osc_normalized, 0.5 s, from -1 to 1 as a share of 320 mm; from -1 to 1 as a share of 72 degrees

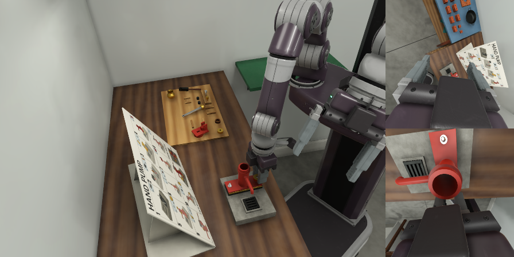R 404 -84 63, 0 -1 -100, -37 -93 0, 24. L 518 142 402, 51 -5 -86, 42 -86 30, 94. Base. Camera 909 292 815, -43 -62 -66, -77 63 -8

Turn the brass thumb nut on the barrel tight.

[0.020, 0.013, -0.001, 0.005, -0.005, -0.802, 0.18, 0.000, 0.000, 0.000, 0.000, 0.000, 0.000, -1.00, 0.000, 0.000, 0.000]
